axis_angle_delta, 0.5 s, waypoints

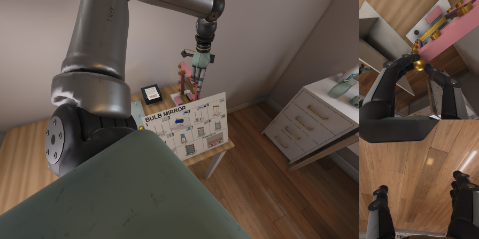R 92 -351 371, 0 -12 -99, 100 4 -1, 126, tips 0 -79 143, 23 77 145, 0 78 144, -23 78 145. L 561 428 1054, 0 0 -100, 90 43 0, 19, tips 0 20 144, 23 -7 145, 0 -17 146, -23 -78 145. Base. Head 49 53. Camera 103 57 1485, 40 45 -80, 75 -66 0

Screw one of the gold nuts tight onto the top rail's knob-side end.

right position: 0.0 0.0 0.0; rotation: -0.54 -0.84 0.03 0.1; thumb: 0.0 -0.1 -0.1; index: 0.0 0.0 0.0; middle: 0.0 0.0 0.0; ring: 0.0 0.0 0.0
left position: -0.1 0.0 0.1; rotation: 0.00 0.01 -1.00 6.7; gripper: 0.4; thumb: 0.0 -2.5 -1.2; index: 0.0 1.7 -0.8; middle: 0.0 2.4 -1.0; ring: 0.0 0.0 0.0
base: 0.0 0.0 0.0
head: -0.1 0.0
